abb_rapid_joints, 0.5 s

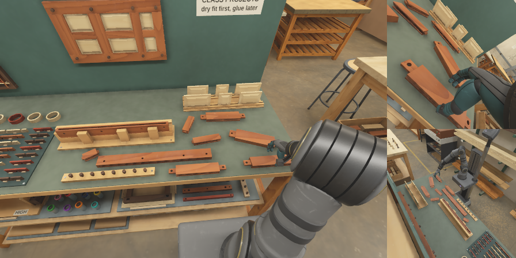R joints 24 10 -22 130 70 31 -105, 380 -202 893, 0 0 -100, 100 0 0, 55, tips 12 5 104, 20 73 105, 6 73 105. Torso joints 523. Base. Head -5 48. Camera 18 151 1494, 67 -6 -74, -9 -100 0
MoveAbsJ [24.2,10.2,-21.7,130.3,70.4,31.0,-104.7], vmax, fine, tool0;
g_MoveTo 55.5;
Set_thumb [12.3,5.3,104.5];
Set_index [20.0,73.4,105.3];
Set_middle [5.6,73.5,105.1];
Set_torso [523.0];
Set_base [0.0,0.0,0.0];
Set_head [-5.0,48.1];

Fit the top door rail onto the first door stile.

MoveAbsJ [25.5,13.5,-20.4,130.9,77.6,30.4,-111.9], vmax, fine, tool0;
g_MoveTo 55.9;
Set_thumb [12.4,5.1,104.5];
Set_index [20.0,73.6,105.3];
Set_middle [5.5,73.7,105.1];
Set_base [0.1,-0.1,0.0];
Set_head [-5.1,48.1];
